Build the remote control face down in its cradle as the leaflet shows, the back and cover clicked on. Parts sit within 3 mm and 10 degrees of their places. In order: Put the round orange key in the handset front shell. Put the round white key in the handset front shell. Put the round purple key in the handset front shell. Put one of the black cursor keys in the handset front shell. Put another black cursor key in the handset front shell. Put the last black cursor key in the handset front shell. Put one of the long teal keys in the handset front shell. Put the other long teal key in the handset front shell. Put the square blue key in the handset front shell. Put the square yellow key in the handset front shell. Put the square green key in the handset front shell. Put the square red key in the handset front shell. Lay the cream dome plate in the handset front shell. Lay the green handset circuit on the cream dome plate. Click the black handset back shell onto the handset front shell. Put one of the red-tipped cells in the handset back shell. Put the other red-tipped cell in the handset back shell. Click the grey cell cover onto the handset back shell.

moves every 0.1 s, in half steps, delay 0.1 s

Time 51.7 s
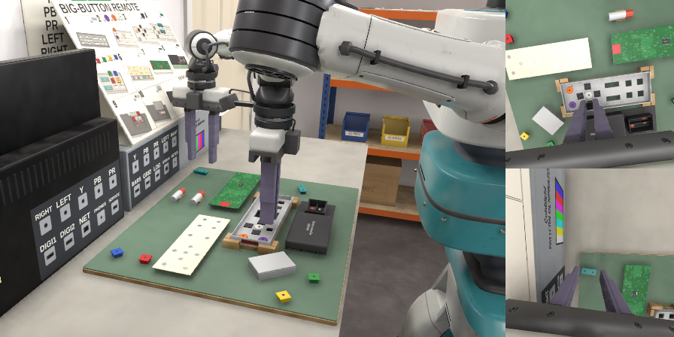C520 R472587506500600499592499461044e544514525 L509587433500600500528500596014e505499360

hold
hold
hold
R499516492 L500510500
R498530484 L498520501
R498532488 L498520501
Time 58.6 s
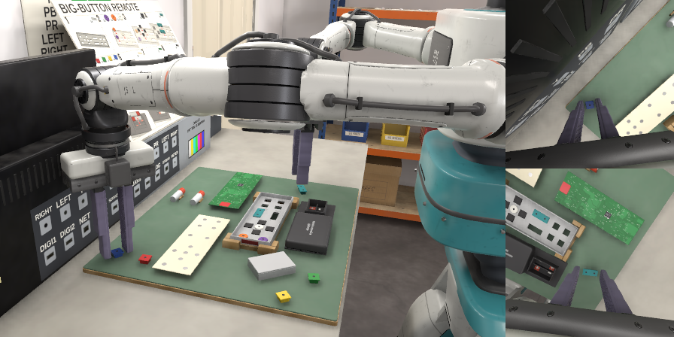C520 R528587482500600500489500599044e565511547 L446593411500600500580500559025e503514363

hold
hold
R504516501
R511530502
R509530501
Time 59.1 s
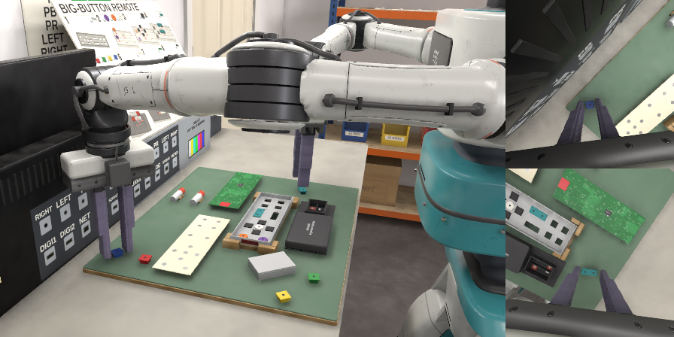C520 R529589482500600500489500599044e565512547 L446593411500600500580500559025e503514363

R503522501500498500500
R500512500
hold
hold
R500500500500500500489
hold
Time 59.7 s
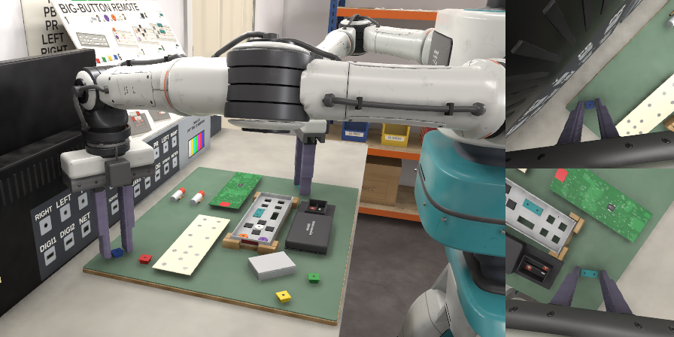C520 R530593482500600500488500599044e565514547 L446593411500600500580500559025e503514363

hold
hold
R500496500
R500484500500500500497
R499470498500502500500
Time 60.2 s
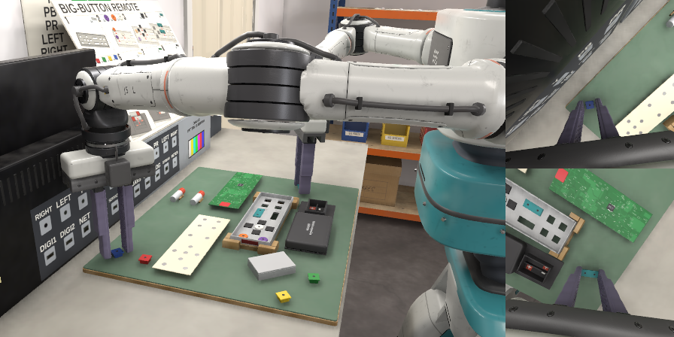C520 R530592482500600500488500599035e566514547 L446593411500600500580500559025e503514363

R495464487500504500500
R487466471500508500500
R476480445500516500500e453480460
R466492423500524500500
R460498408500530500500
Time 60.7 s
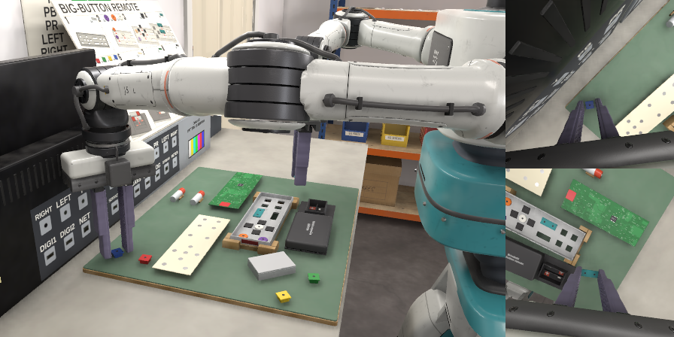C520 R526585474500600500498500600035e560510543 L446593411500600500580500559025e503514363

R458500402500530500500
R461502406498530501500
R464502413498526501500
R472508436498520501500
R482514462498512501500
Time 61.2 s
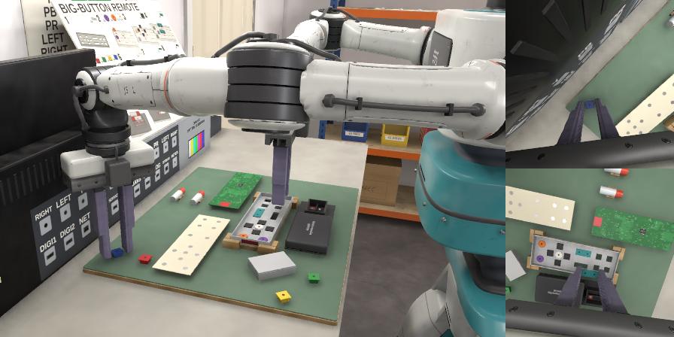C520 R514585449501600501524499597035e542510520 L446593411500600500580500559025e503514363

R492512484
hold
R500500500
hold
R500502500
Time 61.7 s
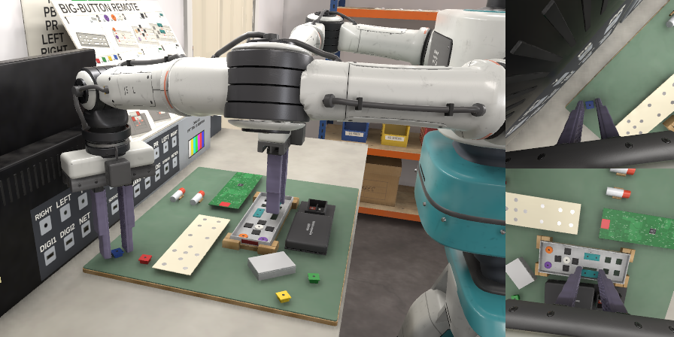C520 R513587446500600500528500596035e539512516 L446593411500600500580500559025e503514363

R500510500
R500518500
R498518501500502500500
R498514501
R500508500
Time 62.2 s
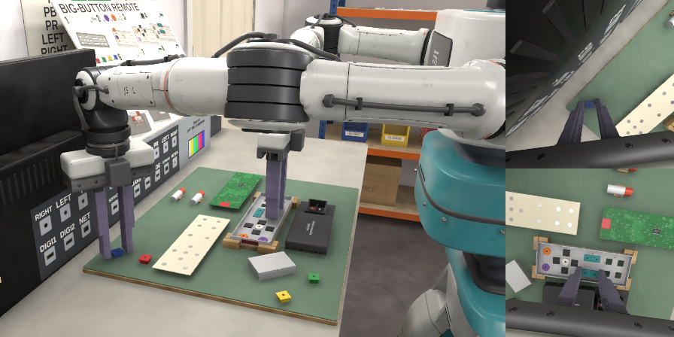C520 R513591446500600500528500596035e539513516 L446593411500600500580500559025e503514363

hold
hold
hold
R500498500500500500539 L500500500500500500489
hold
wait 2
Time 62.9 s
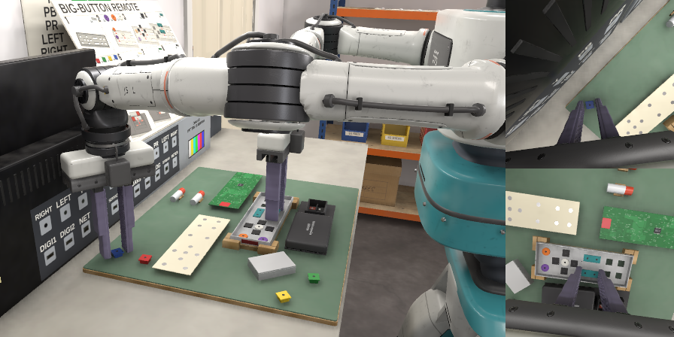C520 R513591446500600500528500596048e539514516 L446593411500600500580500559016e503514363

L500500500500500500496
hold
R500492500
R500478500
R496472508500506500500 L500492500
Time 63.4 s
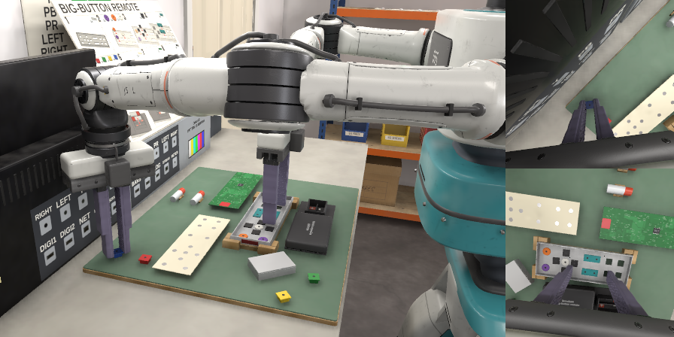C520 R513590446500600500528500596074e539513516 L446593411500600500580500559016e503514363

R490476519500516500500 L500476500
R478484538500538500500e513482525 L506466506500498500500
R461492563500564500500 L518464515501494497500e504472494
R451498582500580500500 L537472531503490497500
R446500592500590500500 L559486551504482494500
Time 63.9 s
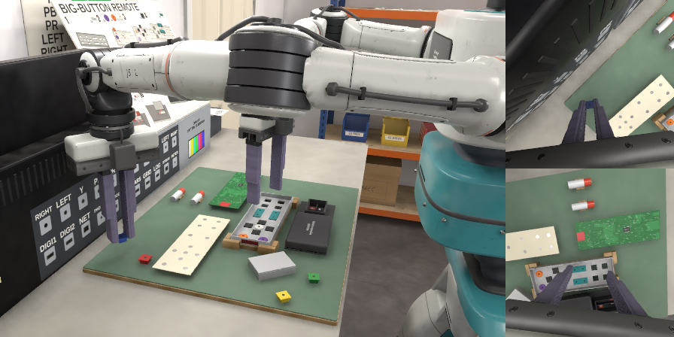C520 R505585459500600500567500574074e544509524 L450585415501600501578499563016e504509362

R443500595500594500500 L577500566505476492500
R441496596502594499500 L586500573508474493500
R444494593502590499500 L589500576508474493500e501492502
R449494587500586500500 L590500578508474493500e500492511
R458494573501572502500 L591500580508474493500e500490517
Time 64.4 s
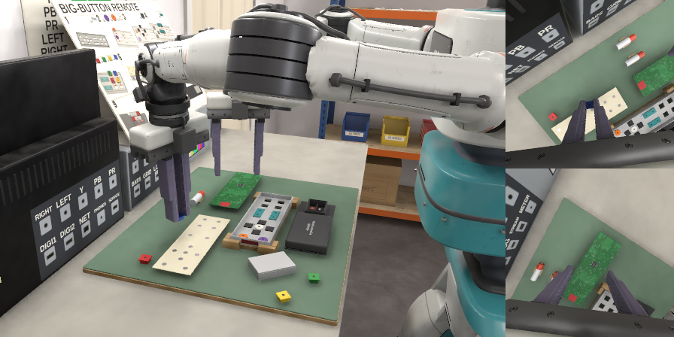C520 R492584483501600499600499504074e548509531 L472585431505600507563491578016e504508361

R471496549501548502500 L588498579511472494500
R484498525501526502500 L588500577511472494500
L588500577511474494500
R498500501 L585500575509474495500
L582500572509474495500e502490533
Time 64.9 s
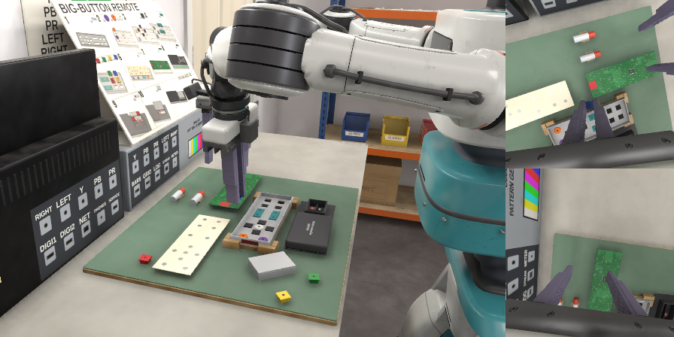C520 R487584492500600499596500472074e550510533 L496585452507598517541481589016e504506367

L566504559509480497500e502492533
L544512539506486498500e501498521
L523514522504492499500
hold
hold
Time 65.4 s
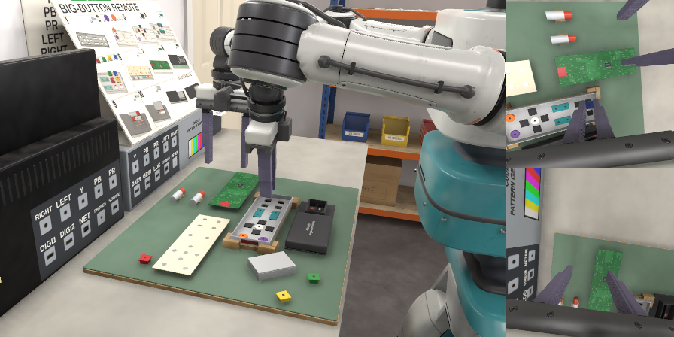C520 R487584492500600499596500472074e550509533 L510587463507597523527476593016e504505374

hold
hold
L500510500501508502500
L500518500501516504500
L500518500
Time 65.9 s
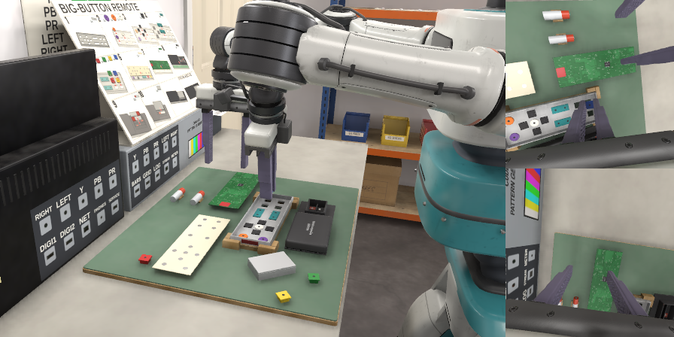C520 R487583492500600499596500472074e550509533 L510589463507597524533476591016e504506374

L500512500
L500506500
hold
hold
L500502500500502500510
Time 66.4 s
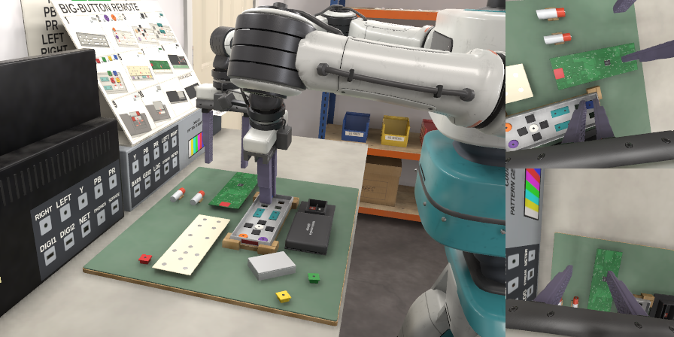C520 R487583492500600499596500472074e550509533 L510590463507597524534475591016e504507374

L500502500500502500506
hold
hold
L499504496
hold
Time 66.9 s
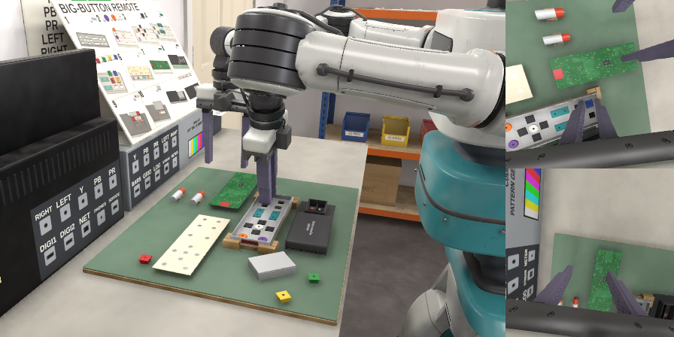C520 R487583492500600499596500472074e550509533 L510590464507597524535475590022e504507375

L499494498
L499480498
L499472492498498501500
L500474477498492501500
L502484446496484501500
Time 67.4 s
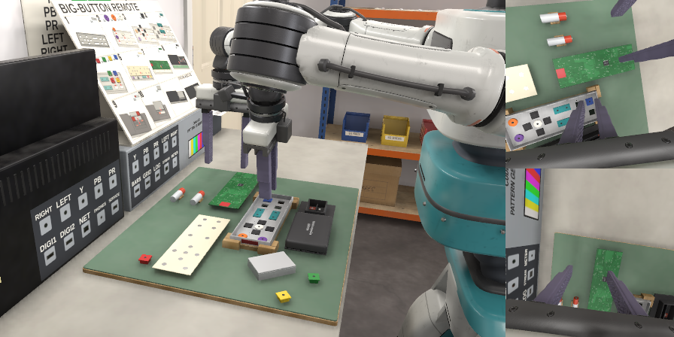C520 R487583492500600499596500472074e550509533 L510586462506597523534476591022e504506374

R500500500 L503494409492476501500e507468431
L504500383490468502500
L505500373487466500500
L506500366487464498500
L506502364487462498500e535484402
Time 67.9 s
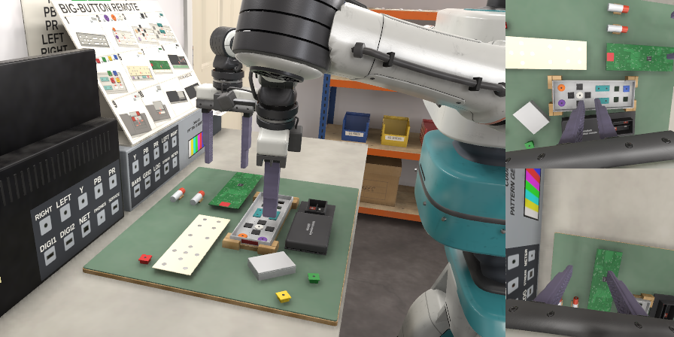C520 R487583492500600499596500472074e550509533 L510585434500599516509484598022e506499354

L508502365486462497500e542486399
L508500365486464497500e549496401
L507500368486466497500e556506403
L507500374488466496500e563512409
L507504397490472495500
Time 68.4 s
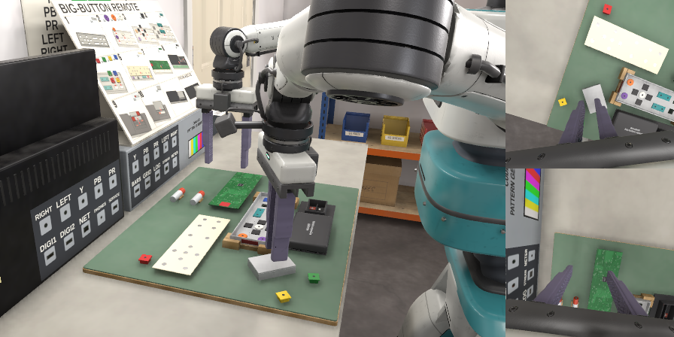C520 R487584492500600499596500472074e550509533 L511585398498600505474495597022e518497325

L504510430492482496500
L501512461495490498500
hold
L501502497497498499500
hold
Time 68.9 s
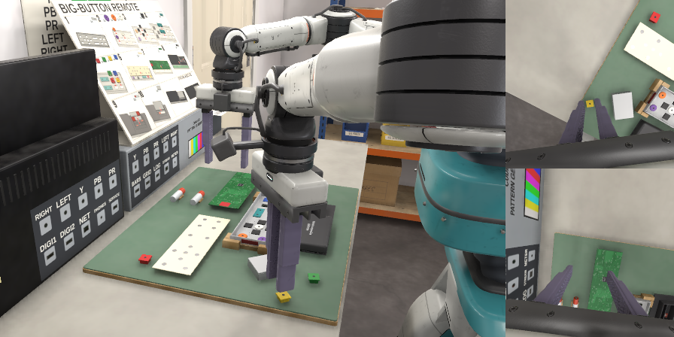C520 R487583492500600499596500472074e550509533 L511587385500600501462499593022e527501313

hold
L505516502500500500503
L512532504500498500500
L510530503
L503520501
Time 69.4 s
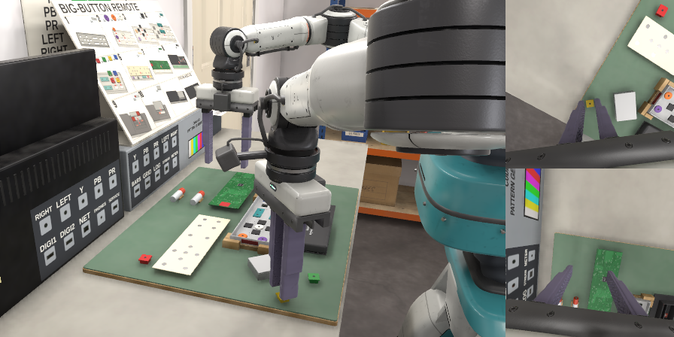C520 R487584492500600499596500472074e550509533 L513591385500600500461500592023e526502314

L500510500
hold
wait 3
L500500500500500500489
hold
hold
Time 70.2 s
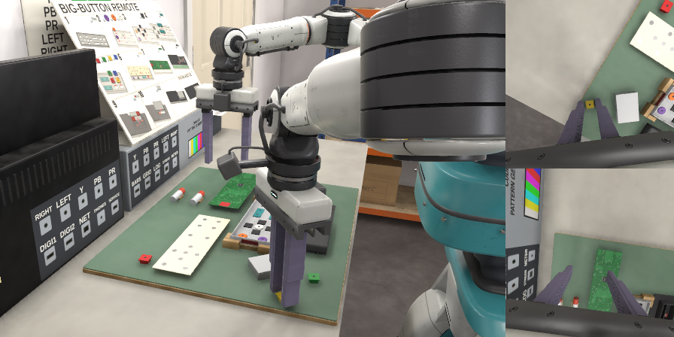C520 R487583492500600499596500472074e550509533 L513593385500600500461500592025e525503314

hold
L498492501
L498478501500500500497
L499466509500502500500
L500464523503506501500
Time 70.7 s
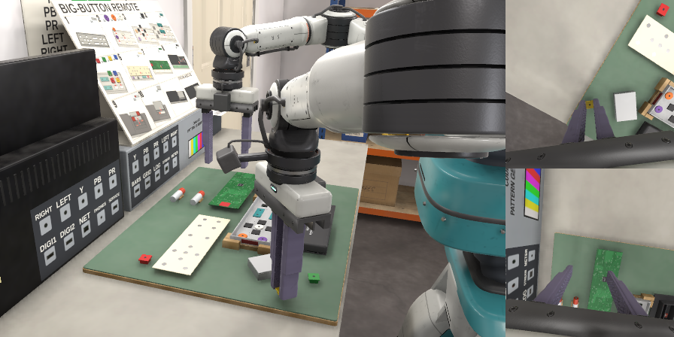C520 R487583492500600499596500472074e550509533 L513589386500600500462500592016e526502314

L500472553505514502500e475472537
L500486587507522502500
L501498613510528503500
L503502625511532502500
L502500629511534502500e447496600
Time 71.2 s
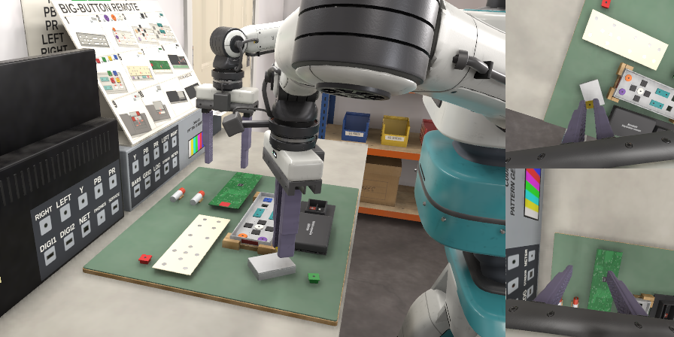C520 R487584492500600499596500472074e550509533 L514585406499600506479494598016e517497327

L501500632513534502500e457496599
L501500632515534501500
L503500631515534501500
L502500627515532499500
L501500621513530500500e486520590
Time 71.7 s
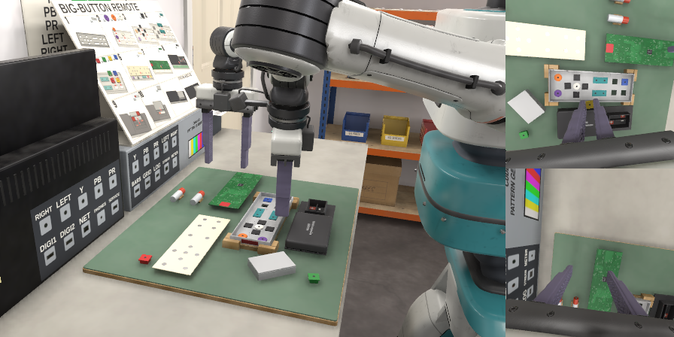C520 R487583492500600500596500472074e550509533 L516585442502598517511483598016e506498356

L502504599511524500500e493518573
L501512568508516499500e496520548
L498514535506510500500
L498506511
L499502503
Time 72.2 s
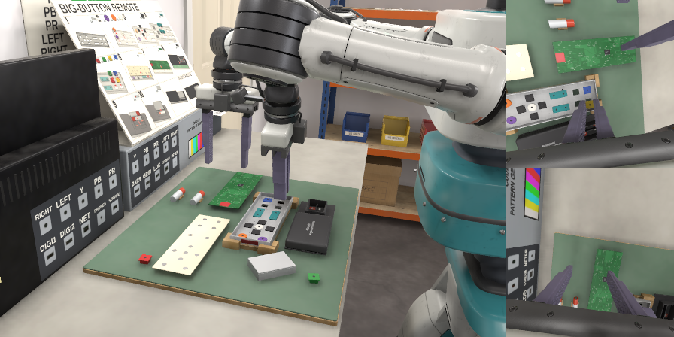C520 R487584492500600499596500472074e550510533 L517587461507597523527476593016e505503373

hold
hold
L500510500
L500518500
L500518500
L500512500
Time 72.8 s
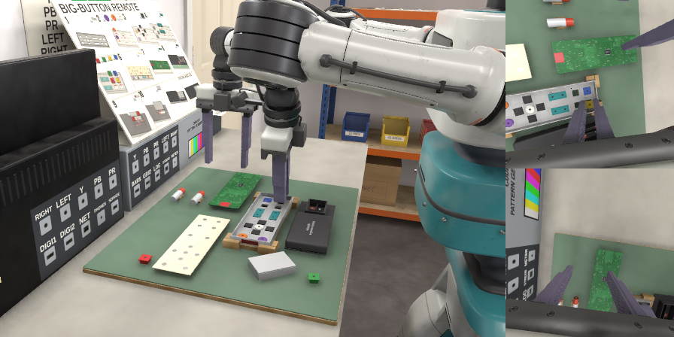C520 R487583492500600499596500472074e550510533 L517590461507597523527476593016e504505373

hold
hold
hold
L498502501500500500506
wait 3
L499502498
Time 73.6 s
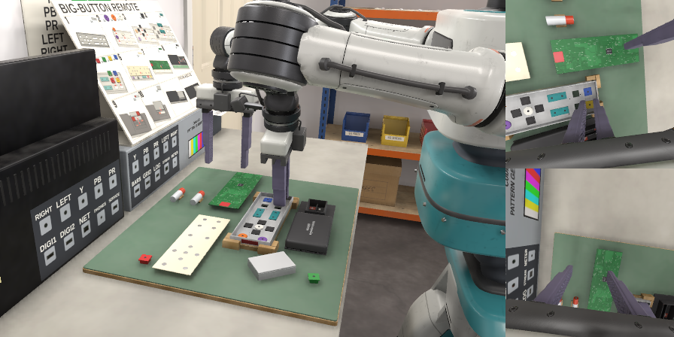C520 R487583492500600499596500472074e550510533 L517590462507597524527475593020e504506374

hold
L499494498
L499480498
L501472491498498501500
L504474477
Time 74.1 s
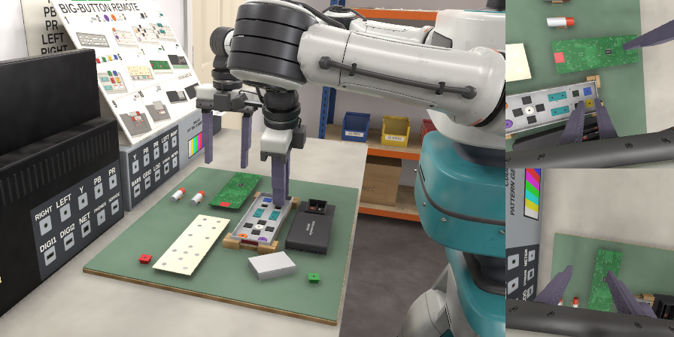C520 R487584492500600499596500472074e550510533 L517589461507597523527476593022e504505373

L508484446494494500500
L510494411490488502500e506472436
L515500384488486502500e512472423
L519500372485486501500e518476410
L518500368484484502500e524482408
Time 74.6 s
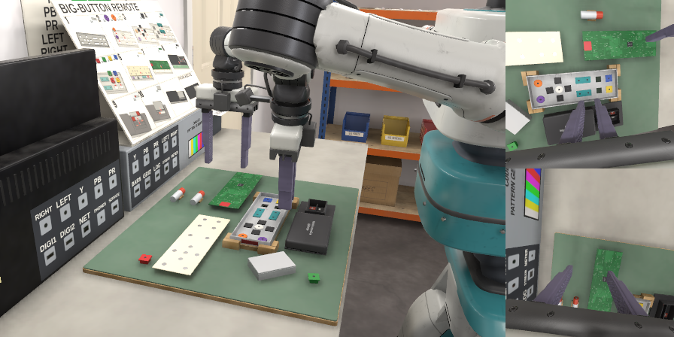C520 R487583492500600499596500472074e550509533 L519585443503598517520482596022e506498359

L519502365484484502500e531486404
L520502367483486500500e536492406
L518500374485486499500e542498412
L514504397487488498500e539502426
L511510430491492499500
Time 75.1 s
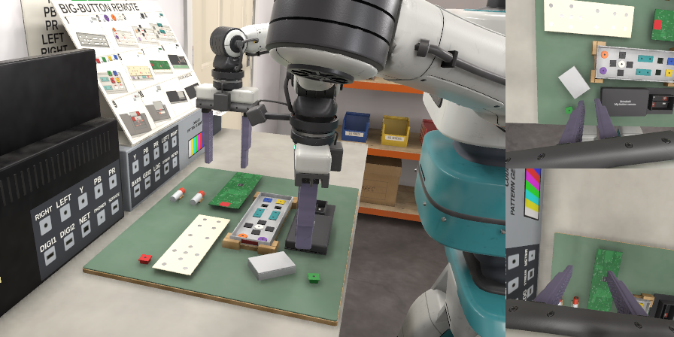C520 R487583492500600499596500472074e550509533 L522585407500600505506495600022e514496333

L505512462494496500500
L501506485496498499500
hold
hold
L507516502500500500503
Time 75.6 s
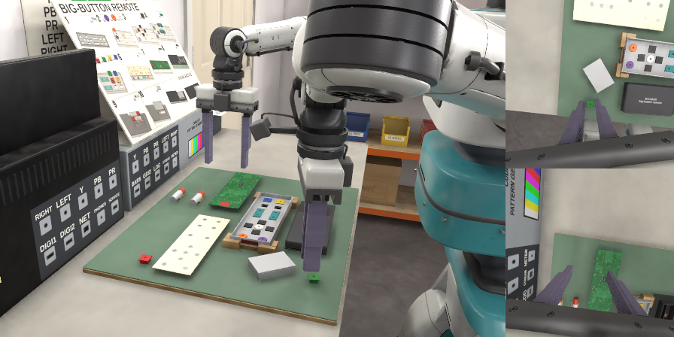C520 R487584492500600499596500472074e550509533 L524587397500600500502500600022e518497325

L513532500500502500500
L511532500
L504522499
hold
L500502500
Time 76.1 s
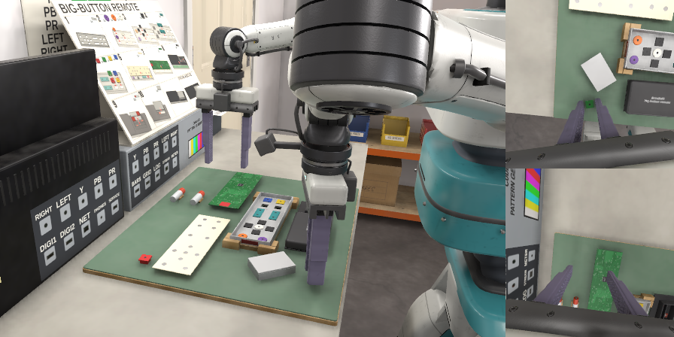C520 R487583492500600499596500472074e550509533 L526593397500600500503500600025e516500327

hold
hold
hold
hold
L500500500500500500489
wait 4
L500500500500500500497
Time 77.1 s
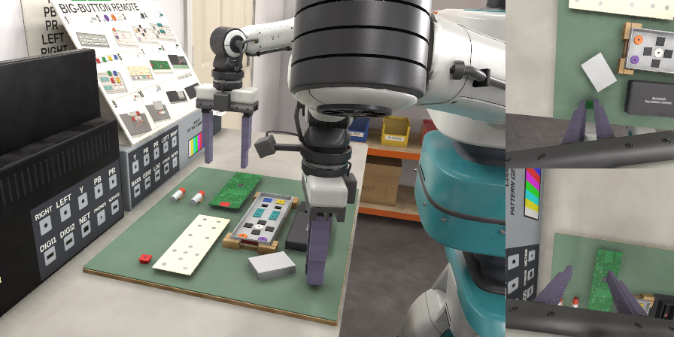C520 R487583492500600499596500472074e550509533 L526593397500600500503500600016e516500327

L500492500
L500476500
L497466510
L492464524500502500500
L482472551500506500500e477474555
